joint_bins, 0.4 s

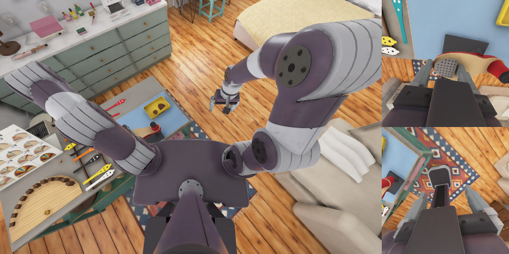R joints -10 -1 20 127 0 34 10, 318 -144 1221, 0 0 -100, 0 -100 0, 94. L joints 54 37 30 121 1 -9 -19, 212 396 1015, 1 1 -100, 58 -82 -1, 64. Torso joints 931. Base. Camera -3 3 1781, 36 1 -93, 2 -100 0

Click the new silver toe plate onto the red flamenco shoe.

128 128 128 128 128 128 128 255 128 124 127 131 128 130 128 169 128 128 128 128
